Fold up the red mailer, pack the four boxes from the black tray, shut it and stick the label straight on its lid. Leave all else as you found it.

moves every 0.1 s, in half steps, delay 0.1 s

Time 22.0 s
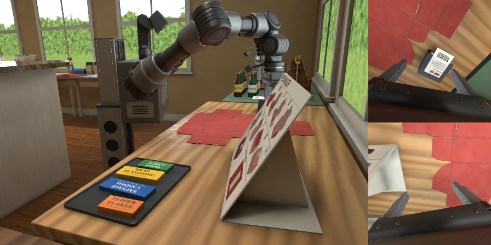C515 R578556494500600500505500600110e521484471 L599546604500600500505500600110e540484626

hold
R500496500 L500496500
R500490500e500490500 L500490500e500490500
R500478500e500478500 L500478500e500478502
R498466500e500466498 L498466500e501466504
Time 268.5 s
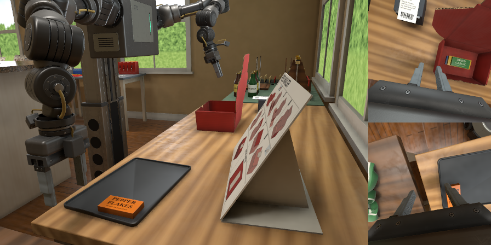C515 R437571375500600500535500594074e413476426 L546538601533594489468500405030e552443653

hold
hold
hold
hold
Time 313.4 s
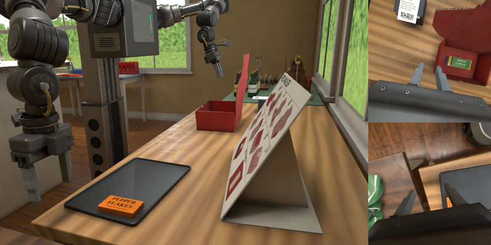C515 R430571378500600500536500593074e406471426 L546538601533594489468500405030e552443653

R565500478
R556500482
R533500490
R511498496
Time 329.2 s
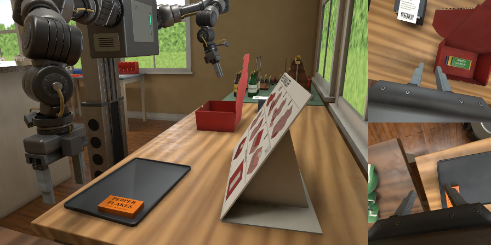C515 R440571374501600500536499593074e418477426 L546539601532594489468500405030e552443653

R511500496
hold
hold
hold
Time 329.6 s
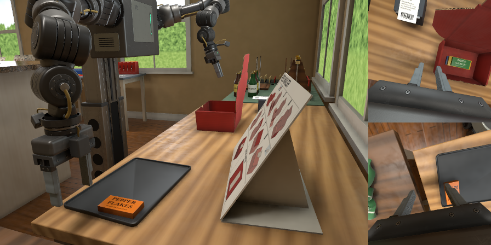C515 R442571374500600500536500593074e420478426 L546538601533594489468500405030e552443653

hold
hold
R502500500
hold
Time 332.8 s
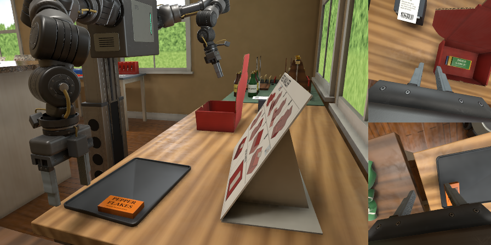C515 R440571374500600500536500593074e418476426 L546538601533594489468500405030e552443653

R477500510
R452500518
R439498521
R447498520
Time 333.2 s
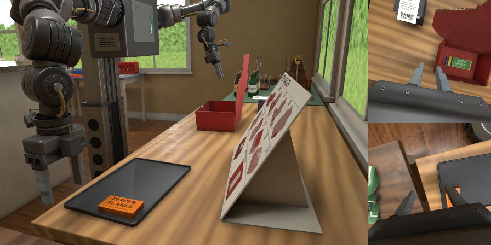C515 R433571377500600500536500593074e409473426 L546539601532594489468500405030e552443653

R468498514
R489500506
hold
hold
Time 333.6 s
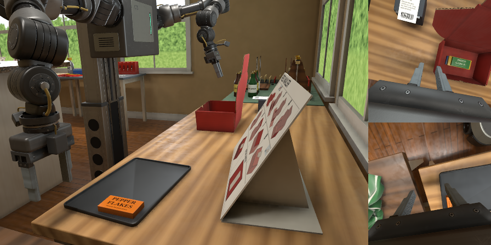C515 R429571378500600500536500593074e405471427 L546538601532594489468500405030e552443653

hold
R525498490
R549500481
R563500477
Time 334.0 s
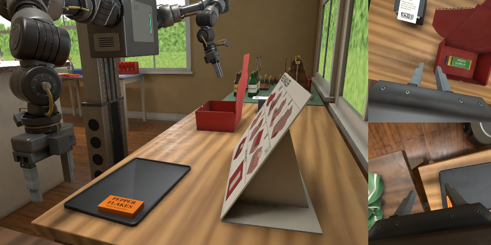C515 R434571377500600500536500593074e410474426 L546538602533594489468500405030e552443653

R555502480
R534500488
hold
hold
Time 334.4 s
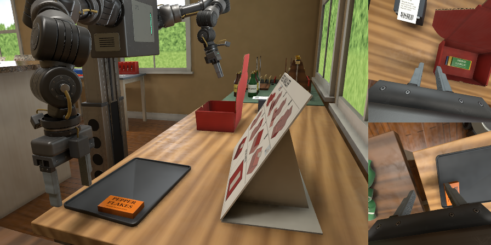C515 R441571374500600500536500593074e420477426 L547539601532594489468500405030e552443653

hold
hold
hold
hold
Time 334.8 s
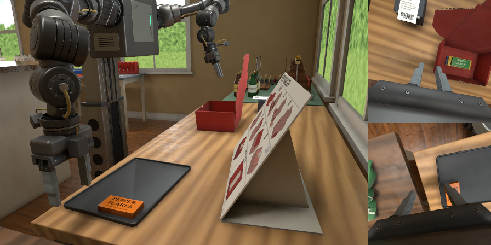C515 R441571374500600500536500593074e419477426 L546538601532594489468500405030e552443653

R502500500
hold
hold
hold
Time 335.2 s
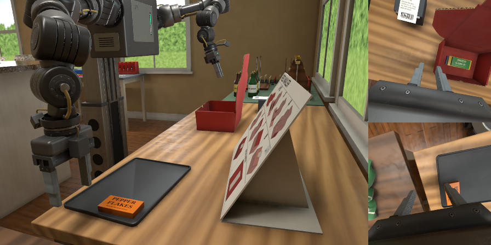C515 R441571374500600500536500593074e420477426 L546538601532594489468500405030e552443653

R529500489
R554502482502500500500e612530513
R568504480e646540523
R561498477498500500500
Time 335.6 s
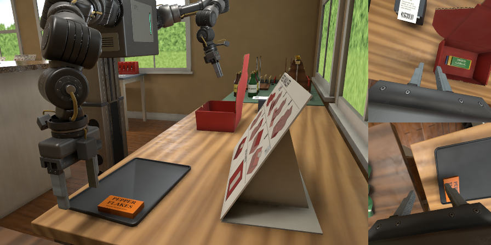C515 R449572371501600501536498593074e437482428 L546538601533594489468500405030e552443653

R540492483
R513494492
hold
hold
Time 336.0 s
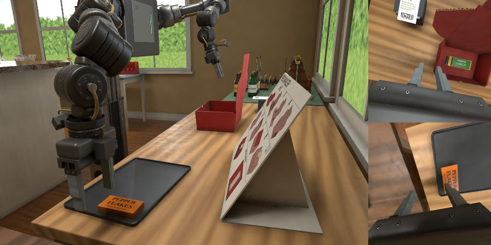C515 R454571369500600500536500593074e445484430 L546538602533594489468500405030e552443653

hold
R477504510e455484486
R452504518e404468472
R436498519e375458473
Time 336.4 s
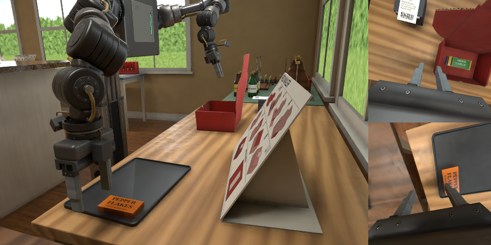C515 R450572371500600500536500593074e436482428 L547539601532594489468500405030e552443653

R438496519500498500500e390466485
R454496516e424480495
R479498510
hold
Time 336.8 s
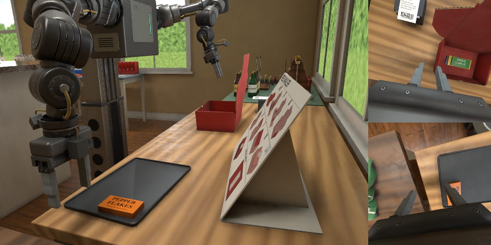C515 R440571373500600500536500593074e420477426 L546538601533594489468500405030e552443653

hold
R498500500
hold
hold
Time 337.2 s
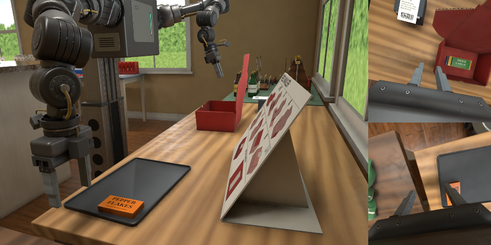C515 R441571373500600500536500593074e420477426 L546538601532594489468500405030e552443653

R498498500
R496498501
hold
hold
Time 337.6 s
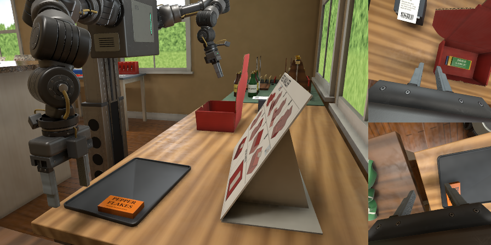C515 R440571373500600500536500593074e420477426 L546538601532594489468500405030e552443653

hold
hold
R529500491
R556502484
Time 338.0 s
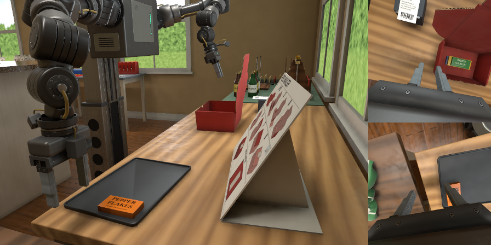C515 R441571373500600500536500593074e422477426 L546538601533594489468500405030e552443653

R570502482500502500500e633540519
R562500481e622536525
R538496487e575524521
R515496493
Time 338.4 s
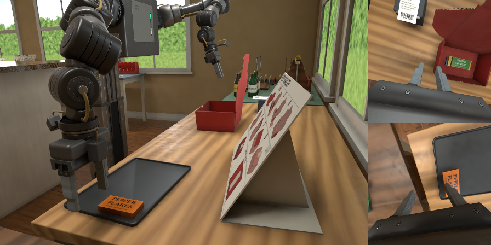C515 R453571370500600500536500593074e444484430 L547539601532594489468500405030e552443653

hold
hold
hold
hold
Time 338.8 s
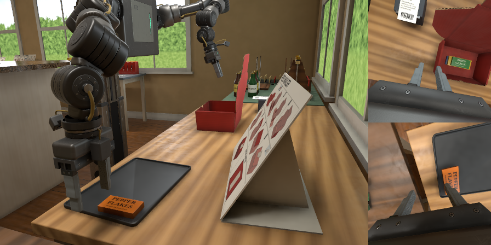C515 R453571369500600500536500593074e444484430 L546538601533594489468500405030e552443653

hold
R502498502
hold
R502500500
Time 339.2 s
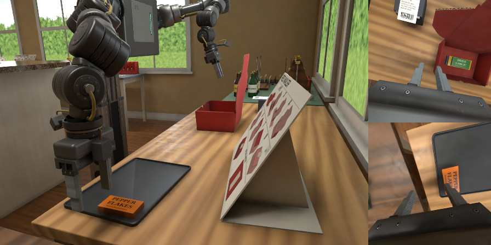C515 R453571369500600500536500593074e444484430 L546538601532594489468500405030e552443653

hold
hold
hold
R477502510e452480482
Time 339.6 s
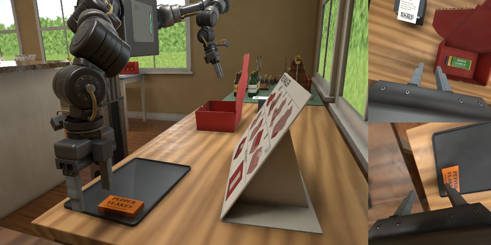C515 R454571369500600500537500593074e445484430 L546538601532594489468500405030e552443653

R456500518e400464473
R441494521e373458471
R441494521500498498500
R451496519
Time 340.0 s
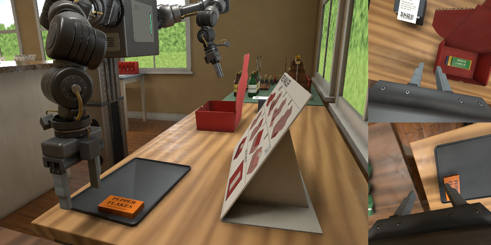C515 R444571373500600500536500593074e424477426 L546538601532594489468500405030e552443653

R474496513
hold
hold
hold
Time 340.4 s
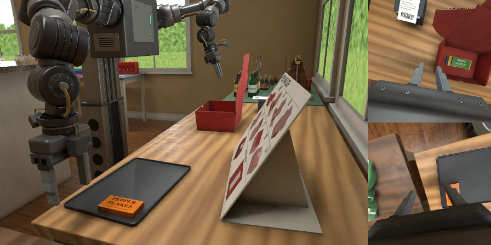C515 R440571374500600500536500593074e418476426 L547539601532594489468500405030e552443653

hold
hold
hold
R498500500
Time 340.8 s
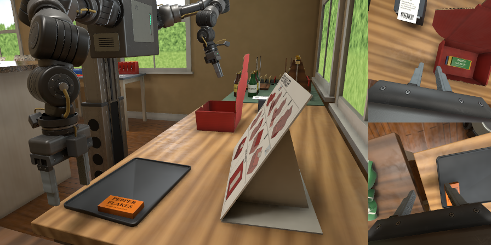C515 R440571374500600500536500593074e418476426 L546538601532594489468500405030e552443653

hold
hold
hold
R475498510
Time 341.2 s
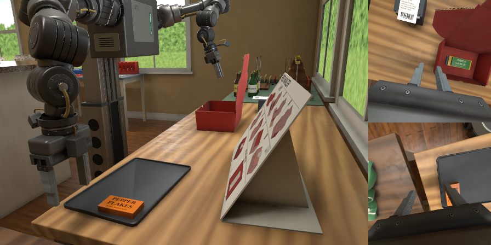C515 R440571374500600500536500593074e418476426 L546538601532594489468500405030e552443653

R452498518
R441498523
R451498519500498500500
R470500511
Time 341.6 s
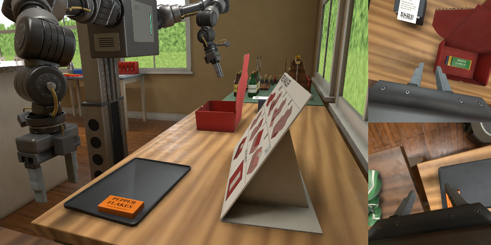C515 R432571377500600500536500593074e409473426 L546538601532594489468500405030e552443653

hold
hold
hold
hold
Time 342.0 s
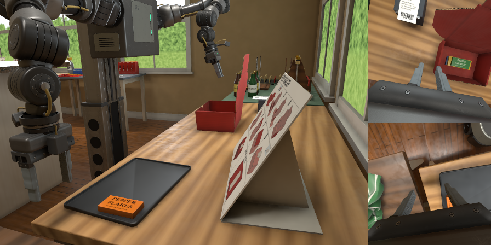C515 R429571378500600500535500594074e405471427 L547539601532594489468500405030e552443653

R525498492
R552500483
R565500478
R557502480500502500500
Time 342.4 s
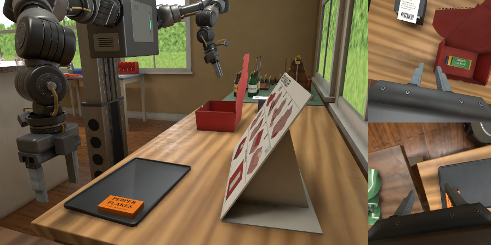C515 R437571376500600500535500594074e413475426 L546538601533594489468500405030e552443653

R534500488
hold
hold
hold
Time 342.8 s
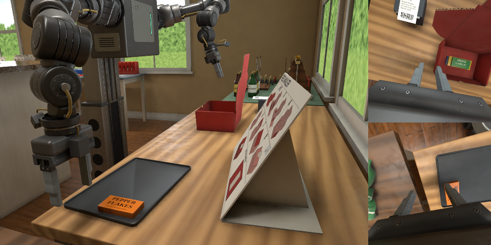C515 R441571374500600500536500593074e419476426 L546538601532594489468500405030e552443653

hold
R502500500
R496500501
R473500511
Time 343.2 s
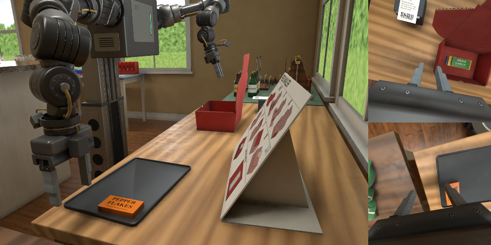C515 R441571374500600500536500593074e419476426 L546539601532594489468500405030e552443653

R451498519
R441498523
R447498520500498500500
R470500511
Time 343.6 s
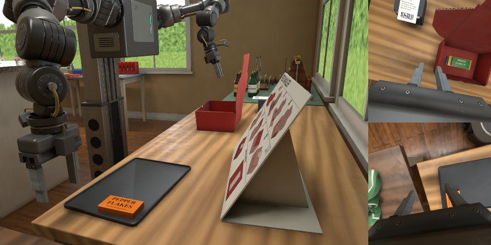C515 R431571378500600500536500593074e407472426 L546538601533594489468500405030e552443653

R489500504
R500500502
hold
hold
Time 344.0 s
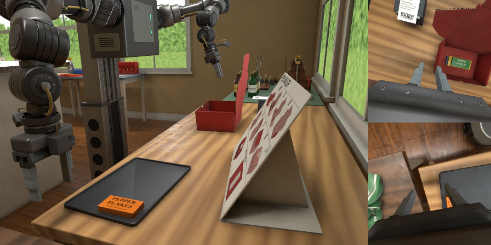C515 R430571378500600500535500594074e405471427 L546539601532594489468500405030e552443653

R525498490
R551500481500502500500
R567500476
R555502480
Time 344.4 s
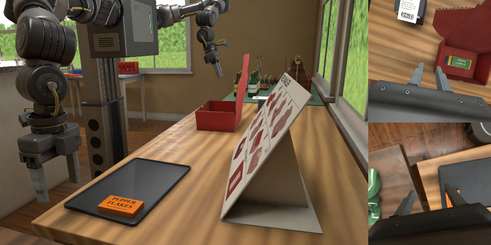C515 R437571375500600500536500593074e414475426 L546538601533594489468500405030e552443653

R532500488
R511498496
hold
hold
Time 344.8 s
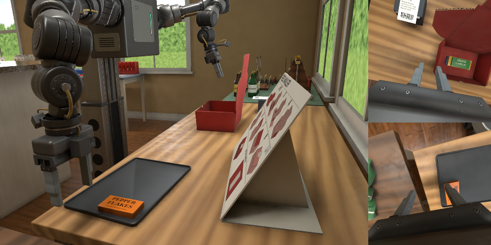C515 R441571374500600500536500593074e420477426 L546538601532594489468500405030e552443653

hold
hold
hold
R500500500
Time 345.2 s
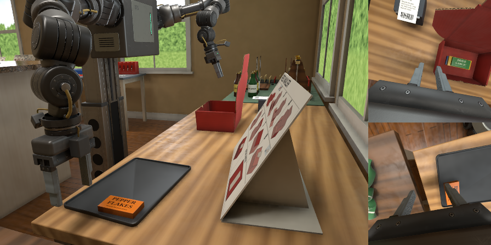C515 R442571374500600500536500593074e420477426 L546539601532594489468500405030e552443653

R502500500
R502500500
hold
hold
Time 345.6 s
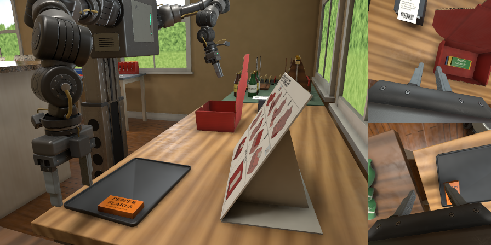C515 R442571374500600500536500593074e420477426 L546538601532594489468500405030e552443653

hold
R473500511
R447500521
R433498524
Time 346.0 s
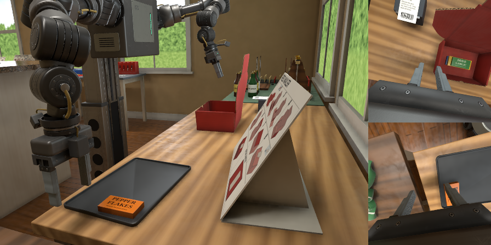C515 R439571375500600500536500593074e418477426 L547539601532594489468500405030e552443653

R445496522
R468498514
hold
R500500502
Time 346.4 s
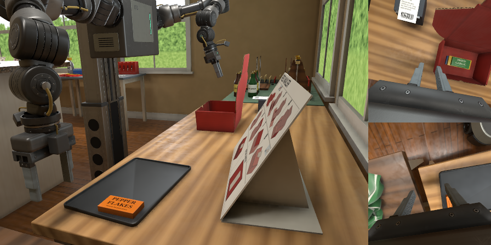C515 R430571378500600500536500593074e405472427 L546538602533594489468500405030e552443653

hold
hold
R525500490
R551500481
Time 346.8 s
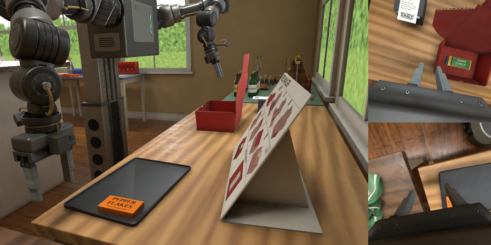C515 R431571378500600500536500593074e406472427 L546538601533594489468500405030e552443653

R565502476
R555502478
R534500488
hold
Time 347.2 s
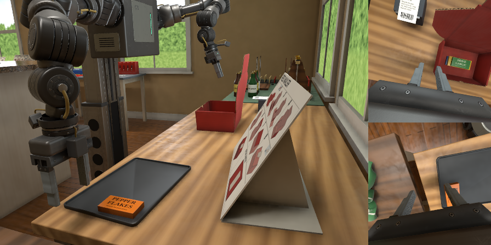C515 R442571374500600500536500593074e420478426 L547539601532594489468500405030e552443653

hold
hold
hold
R473500509
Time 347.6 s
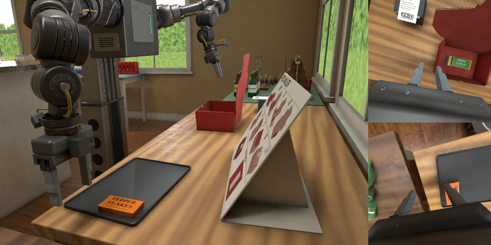C515 R442571374500600500536500593074e420478426 L546538601533594489468500405030e552443653

R446500518
R431498522500500500500
R443498522
R466498514
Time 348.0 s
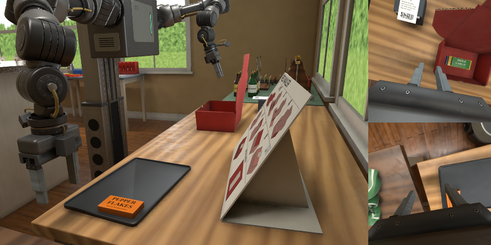C515 R431571377500600500536500593074e407473427 L546538601533594489468500405030e552443653

hold
hold
hold
hold
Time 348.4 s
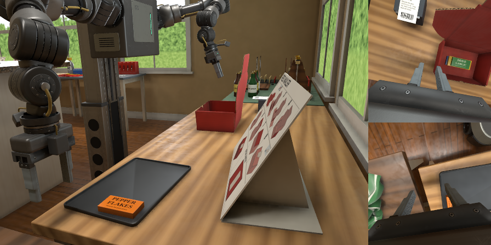C515 R430571378500600500536500593074e405472427 L547539601532594489468500405030e552443653

hold
hold
R498500500
hold
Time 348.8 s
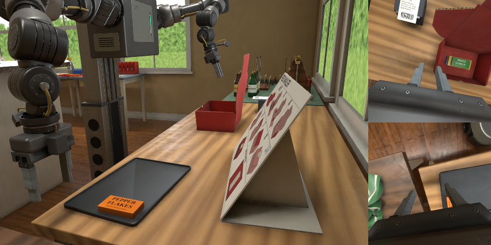C515 R429571378500600500536500593074e405472427 L546538601532594489468500405030e552443653

hold
R498498500
hold
hold
